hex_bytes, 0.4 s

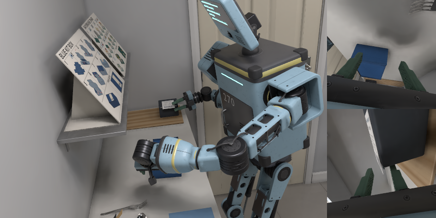R -18 802 1702, -96 22 -16, 22 97 4, 36. L -123 767 1027, 5 83 56, -100 0 10, 80. Base. Camera 1759, -5 43 90, 99 11 0

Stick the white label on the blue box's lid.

80280088B83B8087EBB9A80080080080080080045D800800800
